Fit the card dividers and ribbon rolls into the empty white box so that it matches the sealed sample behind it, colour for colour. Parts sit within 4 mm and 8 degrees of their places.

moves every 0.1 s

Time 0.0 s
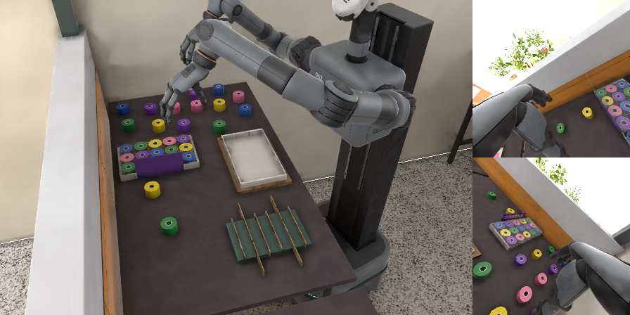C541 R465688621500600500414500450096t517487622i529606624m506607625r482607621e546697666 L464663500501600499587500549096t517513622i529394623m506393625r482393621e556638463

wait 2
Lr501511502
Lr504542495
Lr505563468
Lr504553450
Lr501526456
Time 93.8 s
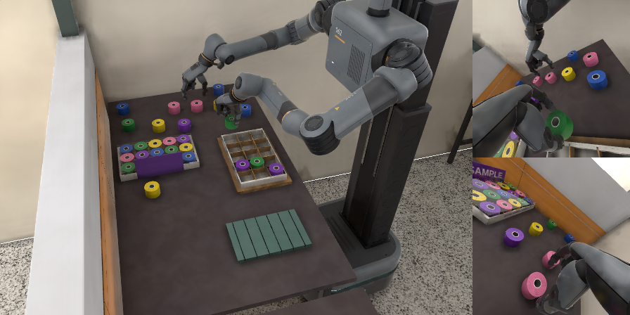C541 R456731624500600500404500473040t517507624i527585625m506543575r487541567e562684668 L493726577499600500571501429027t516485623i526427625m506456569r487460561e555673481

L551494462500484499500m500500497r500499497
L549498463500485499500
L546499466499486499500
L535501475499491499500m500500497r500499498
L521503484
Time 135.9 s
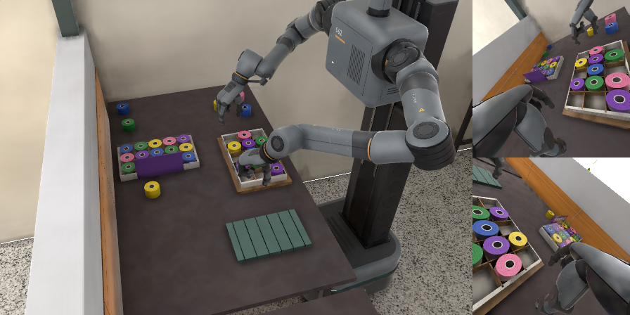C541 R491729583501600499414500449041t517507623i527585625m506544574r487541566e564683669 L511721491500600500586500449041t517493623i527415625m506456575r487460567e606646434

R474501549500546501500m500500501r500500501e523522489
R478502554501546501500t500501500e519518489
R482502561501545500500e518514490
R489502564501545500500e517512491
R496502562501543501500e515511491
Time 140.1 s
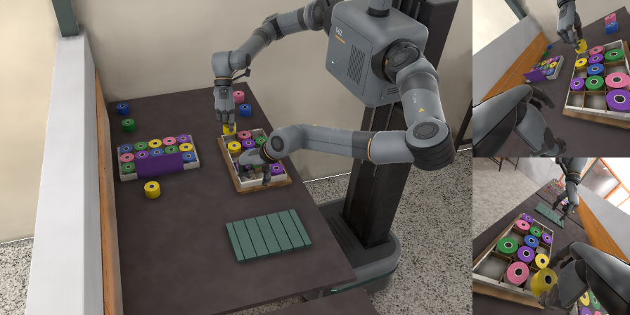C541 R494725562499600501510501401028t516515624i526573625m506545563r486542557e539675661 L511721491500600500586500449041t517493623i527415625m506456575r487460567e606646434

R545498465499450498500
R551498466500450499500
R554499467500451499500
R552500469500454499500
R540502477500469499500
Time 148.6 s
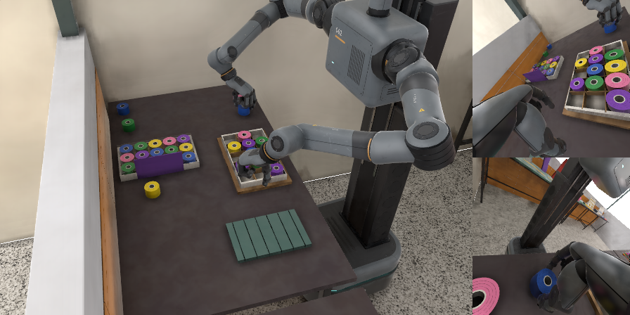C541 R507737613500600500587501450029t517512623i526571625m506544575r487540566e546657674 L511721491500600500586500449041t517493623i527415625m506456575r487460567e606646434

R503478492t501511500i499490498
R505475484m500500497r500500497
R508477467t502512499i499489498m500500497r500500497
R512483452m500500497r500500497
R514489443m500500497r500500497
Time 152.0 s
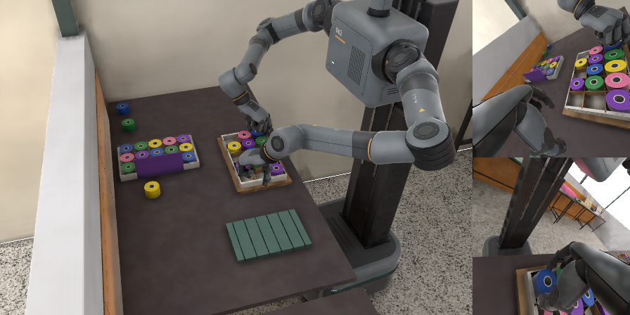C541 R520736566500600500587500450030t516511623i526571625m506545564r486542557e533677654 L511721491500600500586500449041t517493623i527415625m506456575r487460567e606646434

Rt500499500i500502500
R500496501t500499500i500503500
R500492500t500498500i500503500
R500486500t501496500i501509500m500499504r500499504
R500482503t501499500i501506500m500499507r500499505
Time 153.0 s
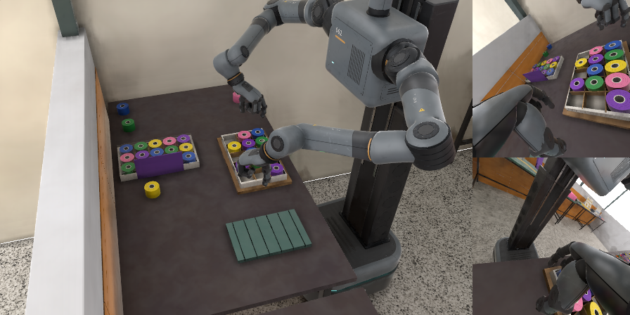C541 R513729592500600499586500450041t517507623i527585625m506543574r487540566e540663668 L511721491500600500586500449041t517493623i527415625m506456575r487460567e606646434

R483501567501499500500e519464522
R484500566
R484500566m500500501
R484501565
R484502562500500499500
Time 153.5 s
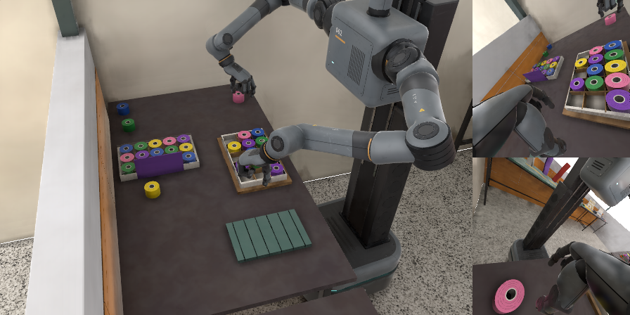C541 R504730628500600500587500450041t517507623i527585625m506543575r487540567e549645677 L511721491500600500586500449041t517493623i527415625m506456575r487460567e606646434

R488503547
R493504529
R496503516
R498501508
hold
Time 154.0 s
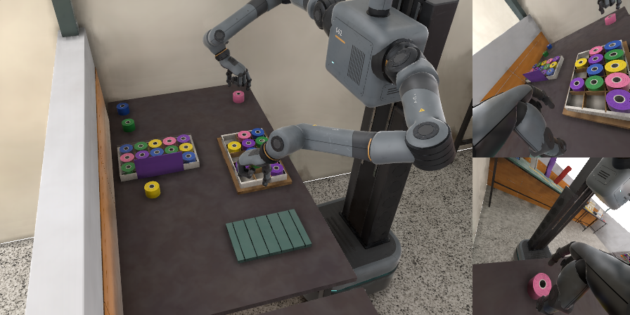C541 R501731640500600499587500450041t517507623i527585625m506543575r487540567e550644677 L511721491500600500586500449041t517493623i527415625m506456575r487460567e606646434

hold
hold
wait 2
R499506496
R499513494t500502500i500497500
R499517495t500504500i499494500
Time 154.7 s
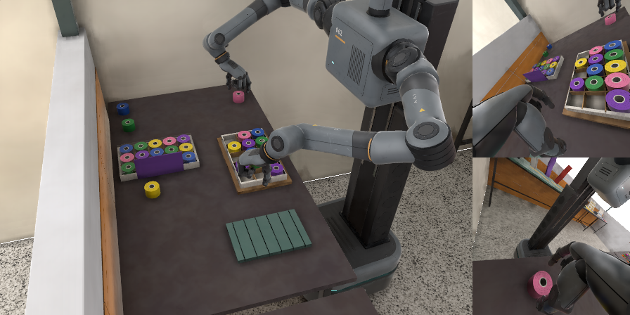C541 R501735639500600500587500450039t517508623i527584625m506543575r487540567e550647677 L511721491500600500586500449041t517493623i527415625m506456575r487460567e606646434

R499517499
R500512500t500503500i500495500
R501506500t500503500i500495500
R501502500t500503500i500495500
Rt500503500i500495500
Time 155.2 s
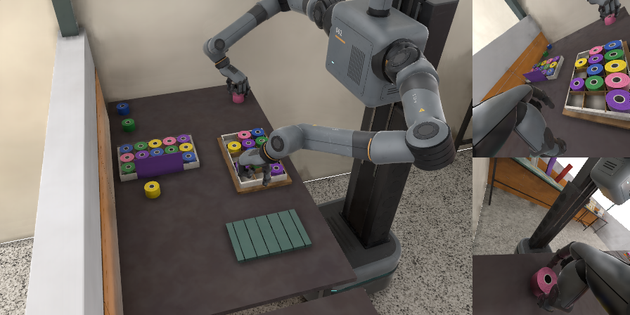C541 R501739639500600500587500450030t517513623i526575625m506543575r487540567e549651676 L511721491500600500586500449041t517493623i527415625m506456575r487460567e606646434

Rt500504500i500495500
Rt500504500i500499500
Rt500502500i500498500
R500499500t500506500i499494499m500500498r500500498
R500492500t501509499i499490498m500500497r500500497
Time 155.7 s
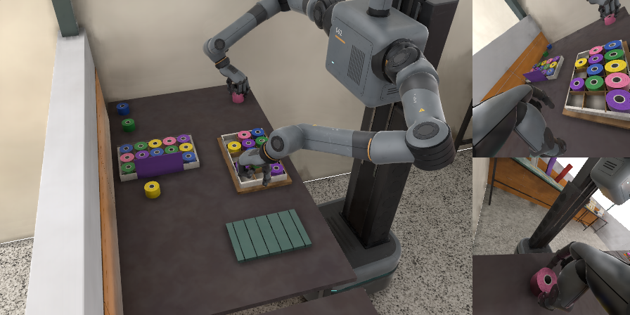C541 R501739639500600500587500450028t516514624i526574625m506543574r487540566e549651676 L511721491500600500586500449041t517493623i527415625m506456575r487460567e606646434

R500484498t501510499i499490498
R499476489500503500500t501512499i499489498m500500497r500500497
R497472477500509500500m500500497r500500497
R495477458500520500500t502511499m500500497e498488500
R493485440500529500500i499489498m500500497r500500497e495497498
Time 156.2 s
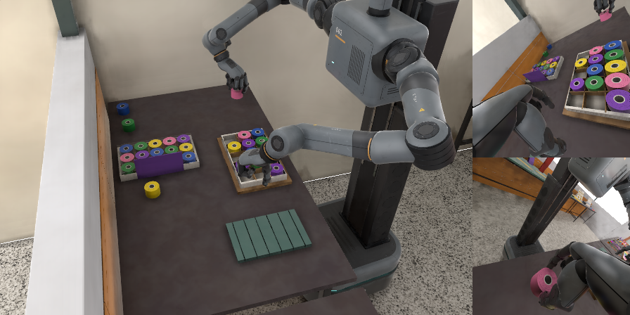C541 R499727625500600501574501433027t516515624i526573625m506544569r487540561e549644677 L511721491500600500586500449041t517493623i527415625m506456575r487460567e605646434

R492492432500532500500
R493496429499534500500m500500497r500501497
R494498430499534501500
R496499430499535501500m500500497r500501498
R498498430499535502500
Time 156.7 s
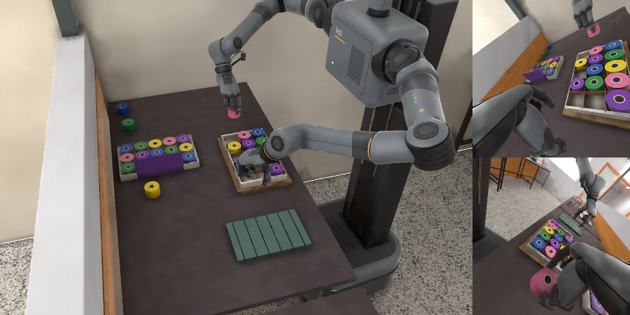C541 R496725588501600502520501402027t516515624i526573625m506544565r487541558e545651674 L511721491500600500586500449041t517493623i527415625m506456575r487460567e606646434

R499498431499534502500
R502498430499532501500m500501498r500501499
R504498429498531501500
R505498428498531502500e487562458
R505499432499529502500e490562448
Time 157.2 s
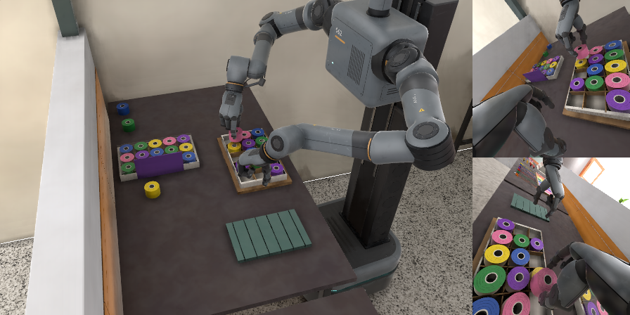C541 R498725550502600501463501407027t516515624i526573625m506545563r486542557e536674660 L511721491500600500586500449041t517493623i527415625m506456575r487460567e606646434

R505500447499520502500
R504502464499509502500
R502503481499503502500
R501502491
hold
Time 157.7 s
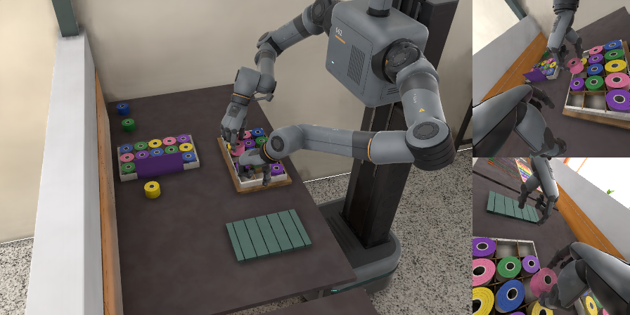C541 R499725536500600500451500413027t516515624i526573625m506545563r486542557e533687644 L511721491500600500586500449041t517493623i527415625m506456575r487460567e606646434

R500500499
hold
hold
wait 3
R500500501
hold
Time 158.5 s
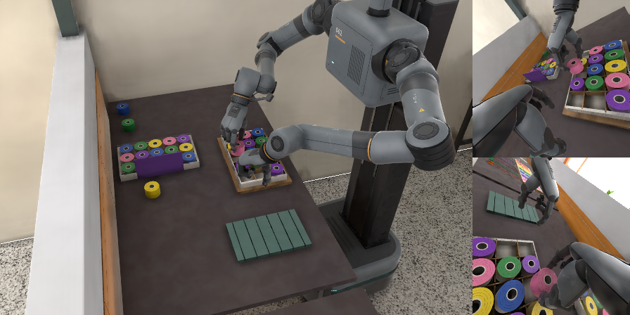C541 R499725536500600500451500413027t516515624i526573625m506545563r486542557e534687644 L511721491500600500586500449041t517493623i527415625m506456575r487460567e606646434

hold
hold
R501505500
R503511500
R503513501t503511499
R501513501
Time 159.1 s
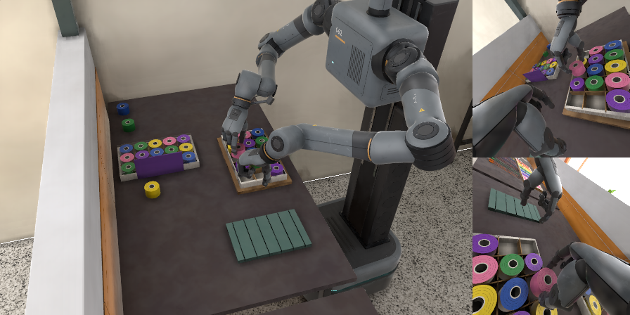C541 R500728536500600500451500413027t516515624i526573625m506545563r486542557e535688644 L511721491500600500586500449041t517493623i527415625m506456575r487460567e606646434

R500513500
R500514499
R500512500
R500510500
R500506500
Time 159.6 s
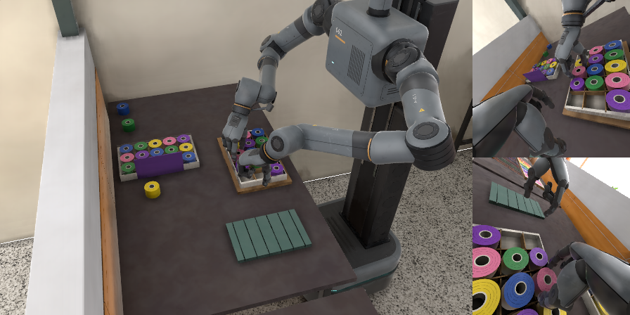C541 R500736536500600500451500413027t517515624i526573625m506545563r486542557e537690644 L511721491500600500586500449041t517493623i527415625m506456575r487460567e606646434

hold
hold
hold
hold
R500501501501501500500t501506499i500494499 L490499505
R500500501t500499500i500499500 L478499510500501500500
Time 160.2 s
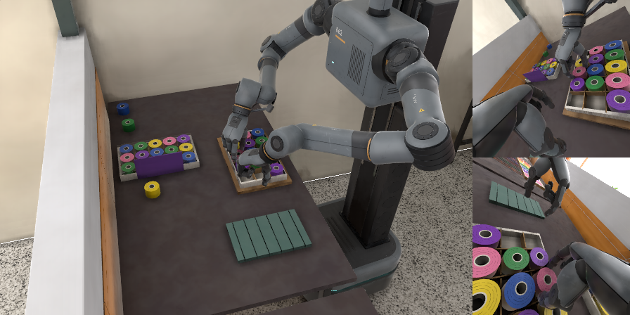C541 R500736536499600500451500413027t517515624i526573625m506545563r486542557e537690644 L510721492500600500586500449041t517493623i527415625m506456575r487460567e604647434

Ri500501500 L461498518e461511510
Rt500499500i500502500 L446497525500502500500
R500496501t500499500i500503500 L438495530
R500492501t500498500i500503500 L436495531500502500500
R500485500t500496500i500507500m500499504r500499504 L435495531500503501500
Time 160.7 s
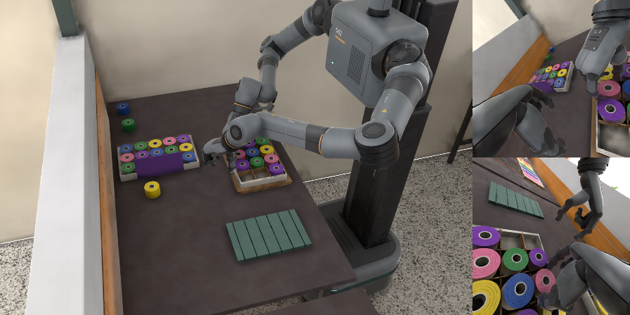C541 R500734536499600500450500413032t517512624i526576625m506545563r486542557e536690644 L482720505501600500584499446041t517493623i527415625m506456575r487460567e577653445

R500480500t500499500i500504500m500500506r500498506 L436496530500503501500
R500473499t500495500i501508500m500501507r500498507 L436496530500502501500
R500470500t500497500m500500506r500499505 L439496529500502501500
R501474500500500499500m500500505r500500504 L454496522
R501481500i500501500m500499504 L470497514
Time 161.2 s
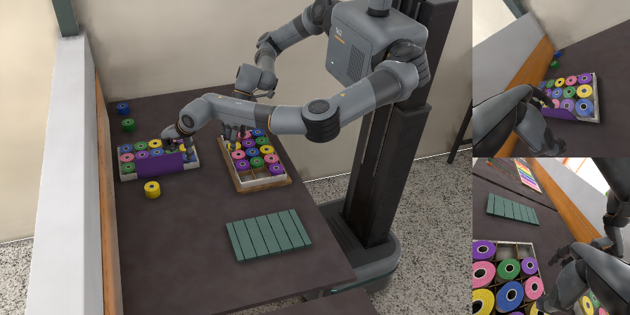C541 R500721536500600500450500413040t517508624i527585625m506544572r487540565e533686644 L450718520502600500582499442041t517493623i527415625m506456575r487460567e551655473

R501488500r500500502 L484498506
R500492499 L492499503
R500496498 L497500500
R500499500 L499500500
hold
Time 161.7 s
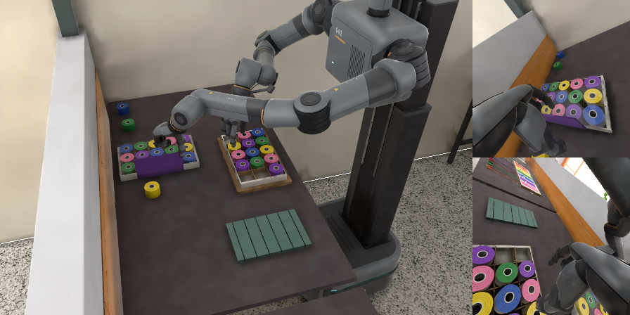C541 R500717536500600500450500413041t517507624i527585625m506544574r487540567e531685644 L445717522500600500582500442041t517493623i527415625m506456575r487460567e548655480

L500500500
B501500501
B509500507
B524500516
B537501527
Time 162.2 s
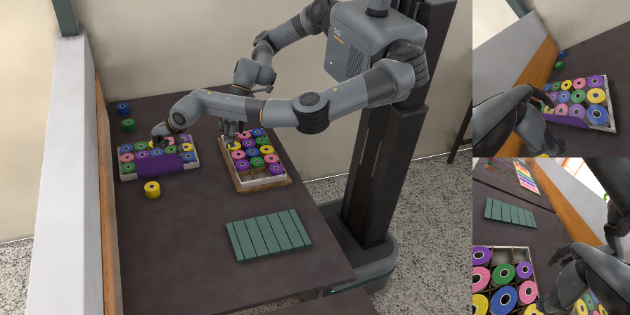C541 R497717534500600500451500413041t517507624i527585625m506544574r487540567e526685641 L443716520499600500582500443041t517493623i527415625m506456575r487460567e545655478

R495503496 L495505496 B542502534
B538502532
B526501522
hold
R507496506 L507494506
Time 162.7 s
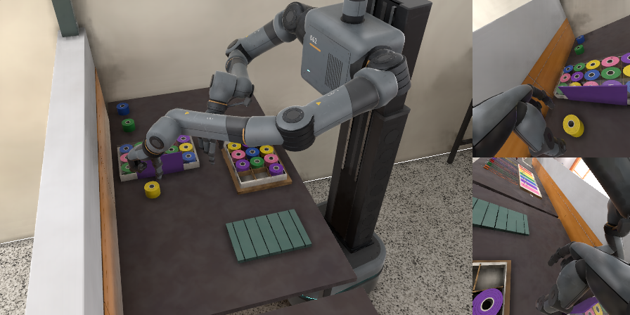C541 R483718515501600501459501409041t517507624i527585625m506544574r487540567e505685627 L430719496501600501587500451041t517493623i527415625m506456575r487460567e538655465

hold
R504498503
hold
hold
hold
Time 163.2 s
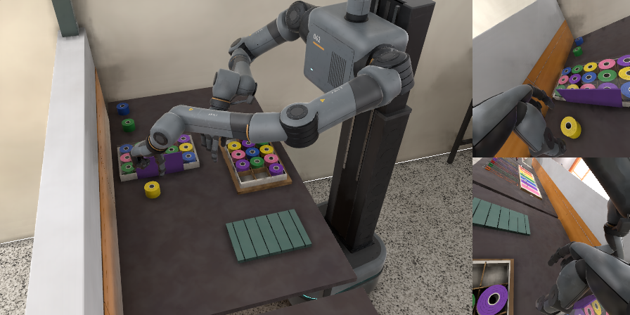C541 R484718517500600500459501409041t517507624i527585625m506544574r487540567e506685628 L431718498500600500587500451041t517493623i527415625m506456575r487460567e538655466

hold
hold
hold
R499502499 L499503499
R499508499e500507500 L499508499e500507500
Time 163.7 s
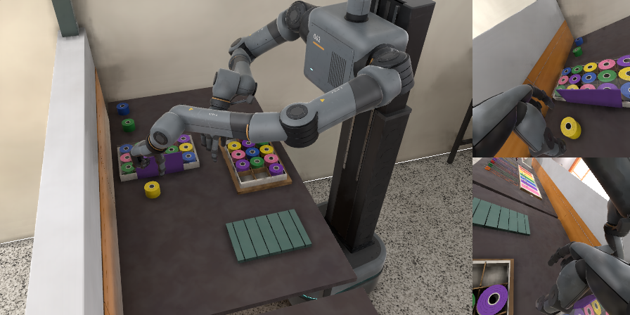C541 R484717518500600500459500409041t517507624i527585625m506544574r487540567e506685628 L431718499500600500587500450041t517493623i527415625m506456575r487460567e538655466

R500515500e500515500 L500515500e500515500
R501520501e500520500 L501520501e500521500
R500522500e501521500 L500522500e500522501
R500522500e501521500 L500522500e500521501
R500515500e499518500 L500516500e500517499
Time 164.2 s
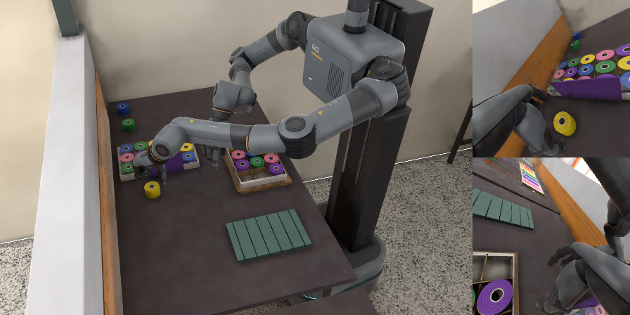C541 R484728518500600500459500409041t517507624i527585625m506544574r487540567e506695628 L431728499500600500587500451041t517493623i527415625m506456575r487460567e538666467

R500506500e498510500
hold
hold
hold
hold
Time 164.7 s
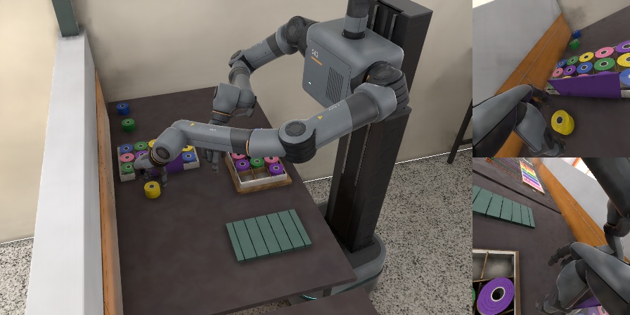C541 R484730518500600500459500409041t517507624i527585625m506544574r487540567e506698628 L432730499500600500587500451041t517493623i527415625m506456575r487460567e538668466

R498491502500502500500 L493506502
R494480506500505500500 L488511504t500498500i500504500
R480475520500511500500 L491516504t500496500i500506500
R466477536500518500500 L497518502t500496500
R457487545500522500500 L500514500t500496500i500505500
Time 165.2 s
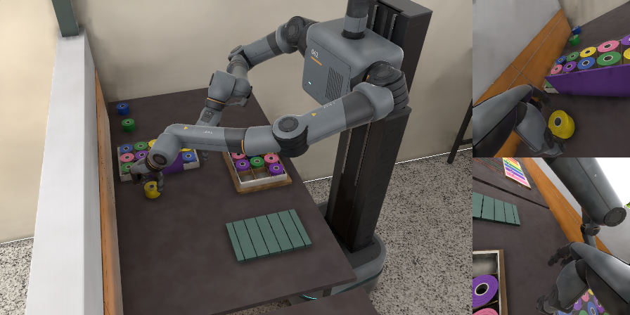C541 R476720526500600500444500417041t517507624i527585625m506544574r487540567e506694633 L428736500500600500587500450035t517490623i527420625m506456575r487460567e535670475

R453498548500523500500 L500507500t500497500i500505500
R451504549500523500500 Li500505500
R450506549500524500500 Lt500497500i500504500
R451507549501525500500 Lt500496500i500505500
R450507550501526501500 Lt500496500i500499500
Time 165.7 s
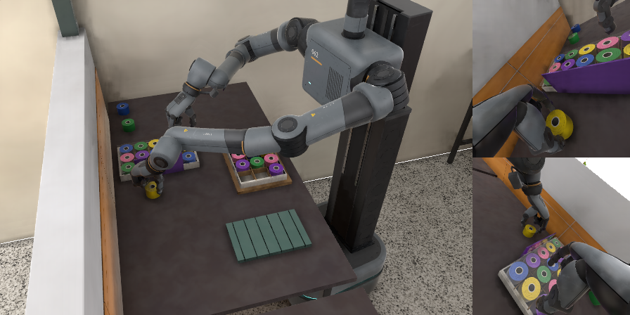C541 R451721550501600500416501446041t517507624i527585625m506544574r487540567e512690644 L428738500500600500587500451030t517487623i526425625m506456575r487460567e535671476

R451506549500526501500e503496506 Lt500498500i500502500
R450506550500527501500e499496502 L500499499t500494500i499506499m500500498r500500498
R450506551501527501500 L500492500t500491499i499512498m500500497r500500497
R451506549501526500500 L502484500500501500500i499510498
R452506548500525500500 L513477502500505500500t501489499i499511498m500500497r500500497
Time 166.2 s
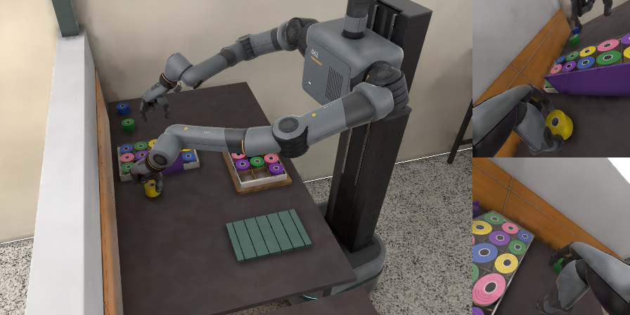C541 R421725580501600500400501497041t517507624i527585625m506544574r487540567e511689644 L428735500500600500587500450027t516485624i526427625m506456572r487460564e535670474

R452506548500525501500 L527474505500512500500i499511498m500500497r500500497
R451506548501523501500 L547479508500524500500t502489499m500500497e524493454
R451506548501521501500 L563487511501534499500m500500497r500500497e530496455
R451507548501520501500 L571493513501539499500e530501462
R454508545501519501500 L573496514501540499500t503488499m500500497r500500497e528504470
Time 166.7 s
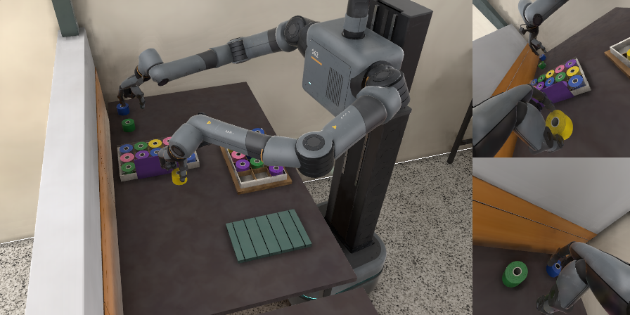C541 R397728605501600499406501535041t517507624i527585625m506544574r487540567e501687633 L451726504499600499561500421027t516485624i526427625m506456568r487460560e549668451

R465507534501513501500 L573496514501541498500e523503478
R477506521 L572497514500541498500m500500497r500499498e520502483
R488504510500501501500 L571497514500540499500e518502486
R494502504 L572497515501538498500e517501488
R497500501501500501500 L572497514501537498500m500499498r500499499e515500490
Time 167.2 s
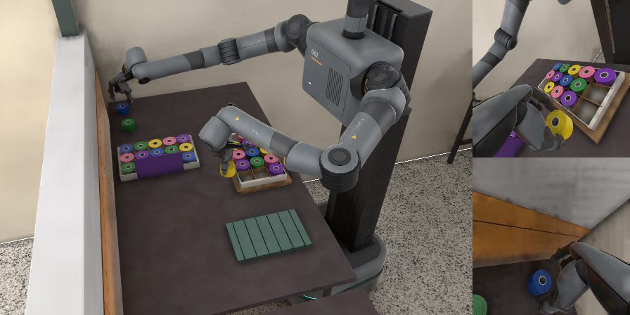C541 R383732619501600499413501550041t517507624i527585625m506544574r487540567e494682624 L490724511498600499491499400027t517485624i526427625m506456565r487459557e561669440

L567498513500534498500e512499492
R500500499 L553502510500523498500
L533503507500511499500
L519503504
L509502502
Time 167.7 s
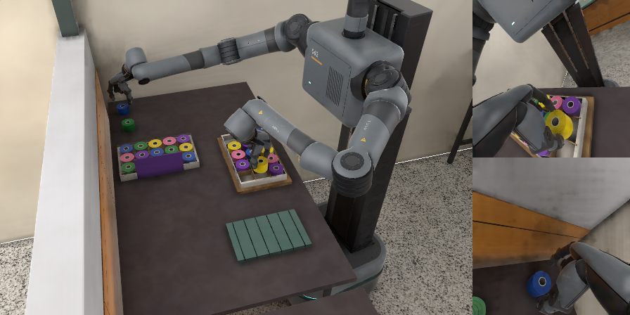C541 R383731619500600500413500550041t517507624i527585625m506544574r487540567e494682623 L518725516499600500451499413028t517485624i526427625m506455563r487458557e567669437

L504501501500501499500
L501500500
hold
hold
hold
L499504501
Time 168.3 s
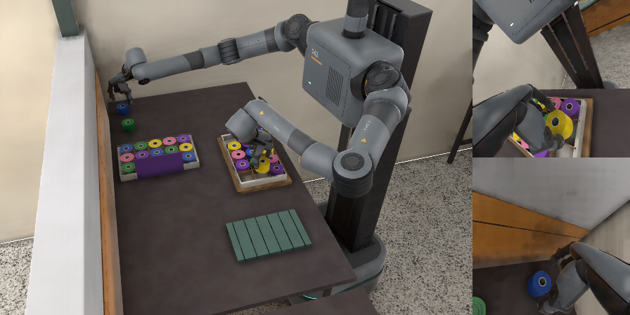C541 R383731619500600500413500550041t517507624i527585625m506544574r487540567e494682623 L519725516500600500450500413028t517485624i526427625m506455563r487458557e567669437

L498509502
L499512501
L500513500
L500513500
L500514500
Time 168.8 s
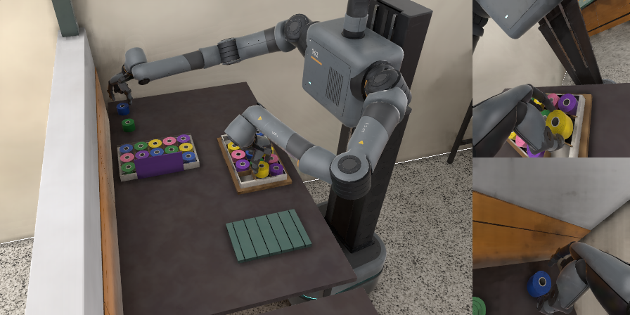C541 R383731619500600500413500550041t517507624i527585625m506544574r487540567e494682623 L518731517500600500450500413028t517485624i526427625m506455563r487458557e567672438

L500513500
L500510500
L501505500
hold
hold
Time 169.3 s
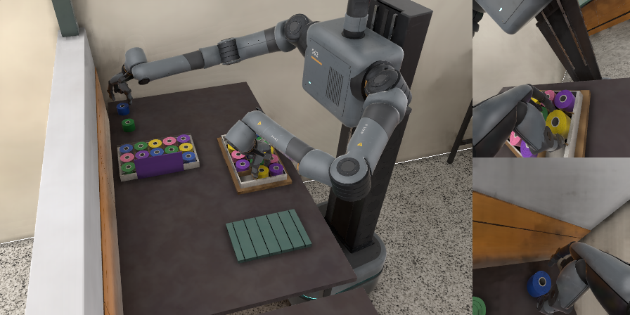C541 R383731619500600500413500550041t517507624i527585625m506544574r487540567e494682623 L518735517500600500450500413028t517485624i526427625m506455563r487458557e567674438

hold
hold
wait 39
R499506502 Lt501493499i499507499
R498512503t500501500i500497500 L500500500t500499500i500501500
R498516502t500503500i500495500 Lt500501500i500499500
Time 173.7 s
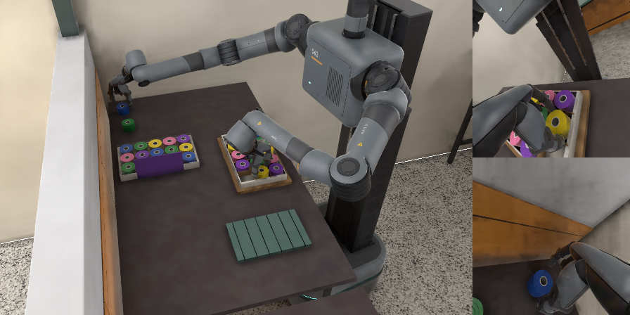C541 R382734620500600500413500550040t517507624i527585625m506544574r487540567e493683622 L518735517500600500450500413028t517486624i526427625m506455563r487458557e567674438

R499516501 Lt500501500i500498500
R500512500t500503500i500495500 L500496500t500502500i500498500
R500507500t500503500i500495500 L501492500t500502500i500497500
Ri500495500 L501485500t501505500i501493500m500501503r500501503
Rt500503500i500495500 L500481497t500501500i500496500m500502507r500501505e500489496
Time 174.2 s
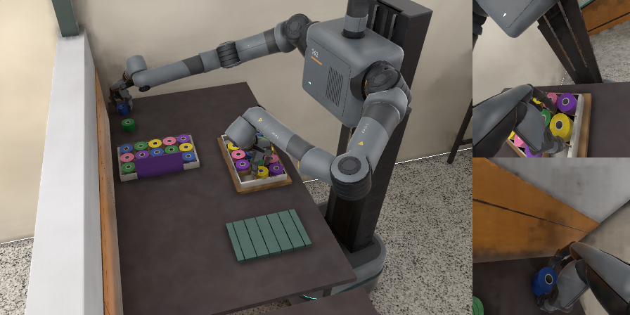C541 R382739620500600500413500550032t517512624i526576625m506544574r487540567e493684620 L518730517500600500450500413035t517490624i526421625m506456564r487459558e567673438

Rt500503500i500495500 L500485484500495500500t500505500i501492500m500501508r500502506e511487490
Rt500504500i500495500 L500492467500489500500t500503500m500501507r500501506e526488484
R501499500t500501500i500499500 L502494451501480500500m500499505r500500505e542485479
R501498500t500505500i500496499m500500499r500500499 L502493440501472500500e553479478
R501492500t500509499i499492498m500500497r500500497 L503492437500468499500m500499502r500500502
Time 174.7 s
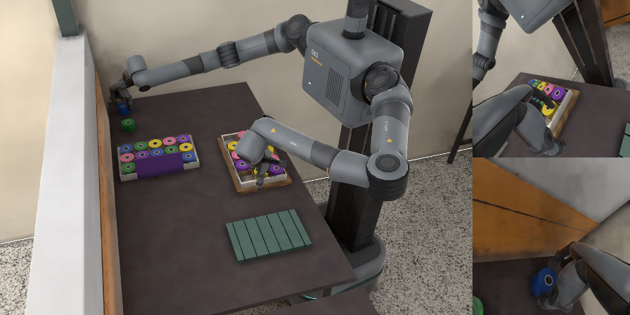C541 R382739620500600500413500550029t517513624i526573625m506544574r487540566e493684620 L518725494500600501483501401041t517493624i527415625m506456574r487459566e584664429

R501484499t501511499i499490498 L502491437500466499500
R507476493500497500500m500500497r500500497 L502492440500469500500
R516472483500494500500t502511499i499489498m500500497r500500497 L502493442499473500500t500499500
R531476469500489500500m500500497r500500497e520504534 L501494457499482500500
R543485457500484500500m500500497r500500497e524507535 L501496473500490500500
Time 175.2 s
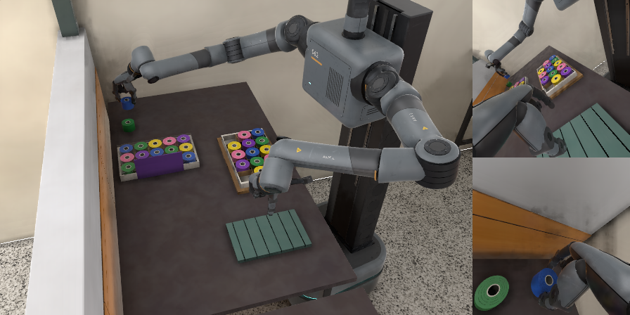C541 R389728612500600500409499542027t516514624i526572625m506544569r487540562e498685631 L519722466500600500529500404041t517493624i527415625m506456574r487460566e607652426

R548493451500481500500e524508529 L501499485500495500500
R548497449499481499500m500500497r500501497e521508521 L500499492
R549499449499481499500e517507516
R550499448500480499500 L499500499
R551499449500478499500m500501498r500501498
